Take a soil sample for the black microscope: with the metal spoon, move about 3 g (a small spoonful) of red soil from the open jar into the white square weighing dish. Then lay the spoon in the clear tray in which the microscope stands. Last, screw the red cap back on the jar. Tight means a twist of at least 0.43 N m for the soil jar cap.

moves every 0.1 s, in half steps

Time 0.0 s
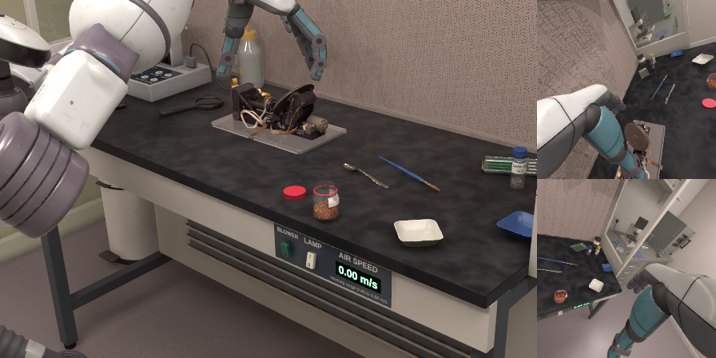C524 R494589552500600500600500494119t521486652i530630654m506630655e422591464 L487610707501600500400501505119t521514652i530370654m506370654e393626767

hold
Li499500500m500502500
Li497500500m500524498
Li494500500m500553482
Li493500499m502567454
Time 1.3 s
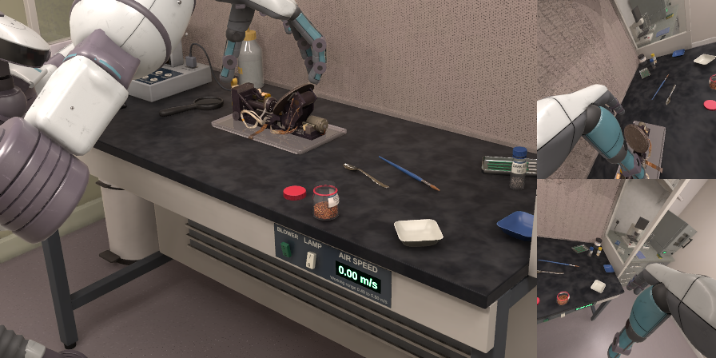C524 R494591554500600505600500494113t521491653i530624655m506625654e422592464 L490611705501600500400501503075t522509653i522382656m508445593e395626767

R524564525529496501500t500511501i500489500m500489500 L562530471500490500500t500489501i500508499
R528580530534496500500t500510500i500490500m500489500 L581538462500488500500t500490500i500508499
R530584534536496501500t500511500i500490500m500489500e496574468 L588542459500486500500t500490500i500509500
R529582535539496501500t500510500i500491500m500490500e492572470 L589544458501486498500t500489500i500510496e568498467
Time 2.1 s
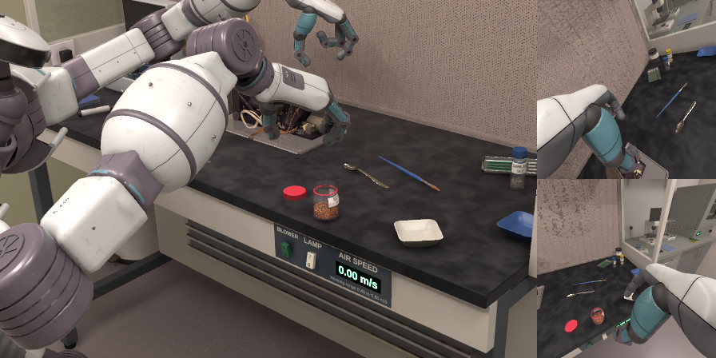C524 R505622569498586550600502500069t522515654i530603655m506606655e421622453 L523626690499600500401499485038t522484648i524406640m508445593e422626753

R529584535539496501500t499495500i500503500 L584548451501484498500i502509495
R526584536539496501500e488574486 L574552444500482497500t501494492i501510499e561506452
R527586534540496499500e486572488 L562558436500480497500t500492496i500505500e554506452
R529586535540498499500 L545562429501478498500t500490498i500504500
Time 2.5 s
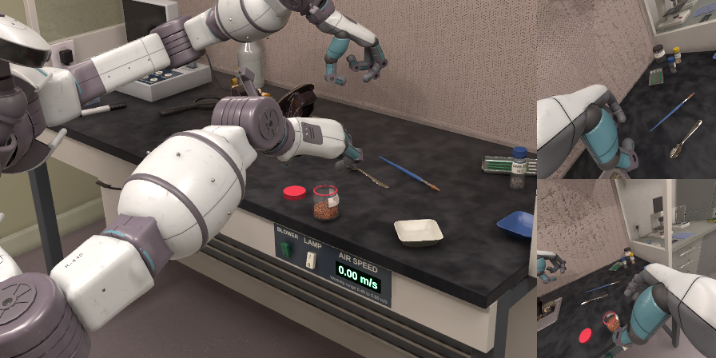C524 R512641578495567574600502505075t521511654i530606655m506606655e419637451 L541639677499600499405499470022t524473634i526417635m508445593e435628743

R531588536540498499500 L532566424501478498500t500491499
R529588538539496501500 L517570421501478498500t500499500
R528586537537496499500 L503570419501476498500t501500499i501506498m500500498
R524570532532498500500e504564515 L498566420501478498500t500502500i500501500m501500500e544518452
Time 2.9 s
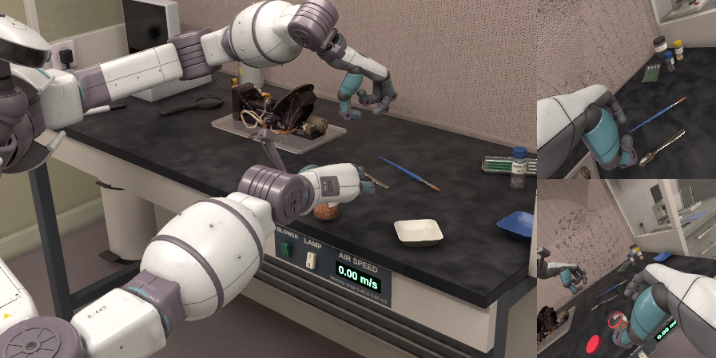C524 R517659587493545589600501508075t521510654i530606655m506606655e419654452 L544654660500600500411500454015t524469633i526420634m508445592e446632732

R518552520524500500500 L494562425500480500500t500498500i500499500e539516452
R508528513 L494548439500482500500t500496499i500501500m500501500e532514459
R504514505504502501500 L496536458500488500500t501491497i501507497m500500496e523512467
L499518477500494500500t500498500i500499500m499500500
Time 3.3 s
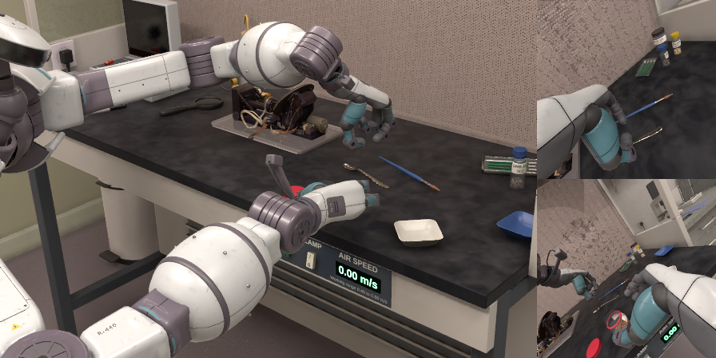C524 R520663590493538592600500508075t521510654i530606655m506606655e420661454 L543663648500600500417500445008t525463632i527424633m509446590e453636724

R499500502500500500500 L499506492
L498502499m500500503
R500500500
Rt500499500i500501500
R499506504t500502500i500498500m500497500 L501504498
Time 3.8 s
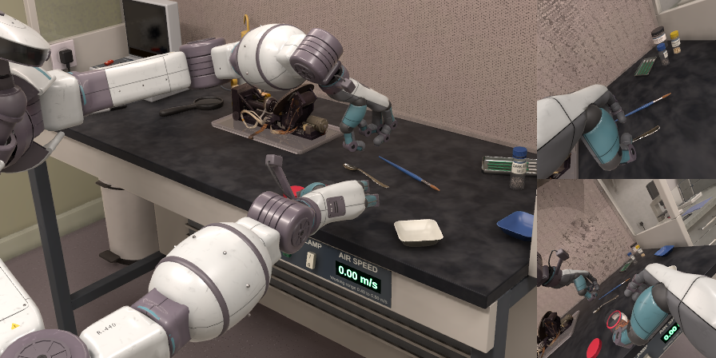C524 R519664590493538592600500508075t521510654i530606655m506606655e420660454 L543664647500600500417500444013t524465633i526418635m509446593e453636723

R499514512t500503500m500498500 L503512492
R498526523t501513499i500492499m500496499 L506530485500498500500
R497538535t500501500i500499500m500499500 L511546478
R496542544t500505500i500496500m500497500 L512554476500498500500
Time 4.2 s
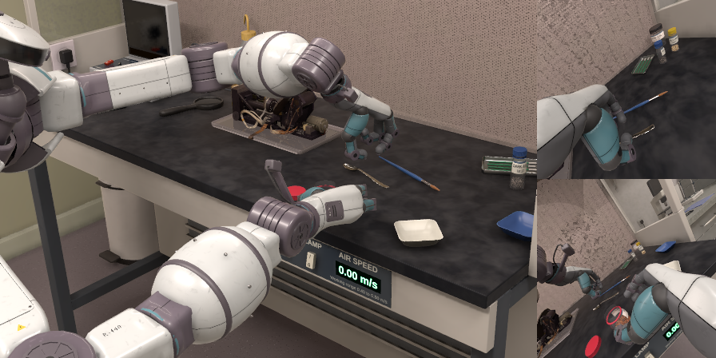C524 R519669594493538592600500508063t522518653i530601654m506603654e422663456 L544669645500600500417500443013t524465633i526418635m509446593e455639721

R496534547t500495500i500503500m500500501 L509554480500498500500e509520487
R495522541 L504548488e505516493
R497514532 L501534496
R499504519t500498500m500501500 L500518500
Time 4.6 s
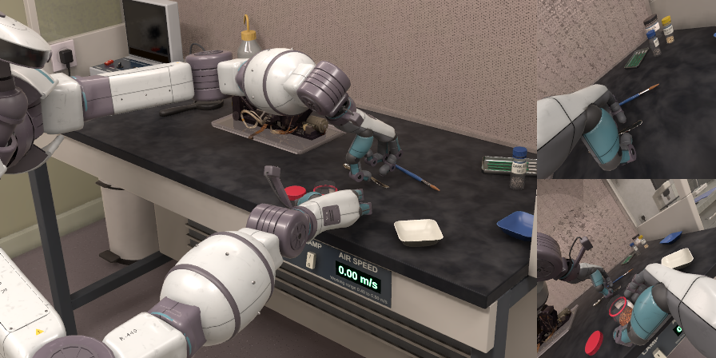C524 R518674603493538592600500508069t522514653i530603655m506603655e425668461 L546679642500600500418500443013t524465633i526418635m509446593e456643719

hold
hold
hold
Rm500499500
Rt500504500i500496500m500496500 L500502500
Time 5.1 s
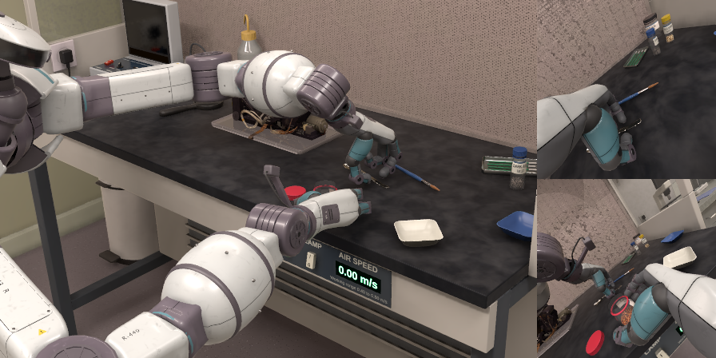C524 R518674604493538592600500508070t521513653i530603654m506603655e426668462 L546680642500600500418500443013t524465633i526418635m509446593e456643719

Rt500505500i500495500m500495500 L500506500
Ri500495500m500494500 L500510500
Rt500504500i500495500m500494500 L500510500
Rt500504500i500495500m500494500 L500510500
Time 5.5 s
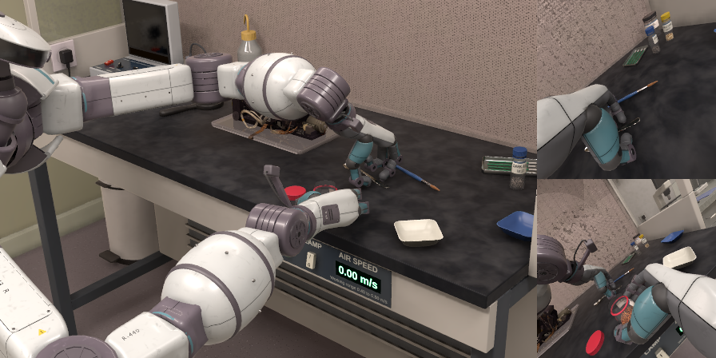C524 R518674604493538592600500508058t522518653i530597655m506596655e426668461 L546682642500600500418500443013t524465633i526418635m509446593e456644719

Ri500495500m500494500 L500510500
Rt500504500i500495500m500494500 L500510500
Rt500504500i500495500m500494500 L500500500i500500501
Rt500504500i500495500m500494500
